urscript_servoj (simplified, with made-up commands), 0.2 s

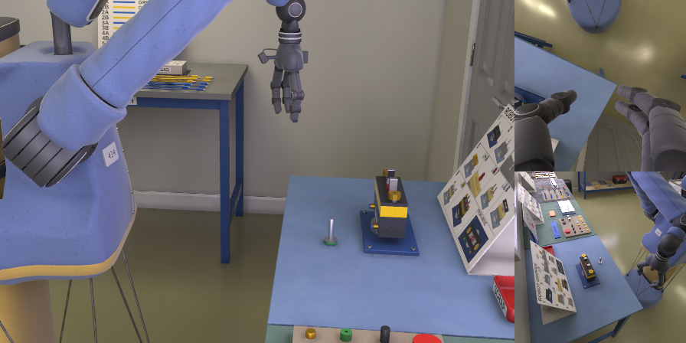R joints 135 -3 -103 99 -66 42 90, 564 266 219, 0 0 -100, -29 96 0, 68, tips 0 -52 177, 15 38 178, -15 38 178. Torso joints 507. Base. Camera 500 -1492 680, -1 94 -34, 100 1 1
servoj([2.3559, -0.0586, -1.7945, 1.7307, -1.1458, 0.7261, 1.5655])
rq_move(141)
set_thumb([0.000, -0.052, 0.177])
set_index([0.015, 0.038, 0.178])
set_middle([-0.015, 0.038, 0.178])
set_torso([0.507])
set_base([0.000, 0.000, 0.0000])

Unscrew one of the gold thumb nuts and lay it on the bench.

servoj([2.3595, -0.0244, -1.8441, 1.7260, -1.1323, 0.7320, 1.4598])
rq_move(177)
set_thumb([0.000, -0.040, 0.177])
set_index([0.015, 0.026, 0.178])
set_middle([-0.015, 0.026, 0.178])
set_base([0.000, 0.000, 0.0004])
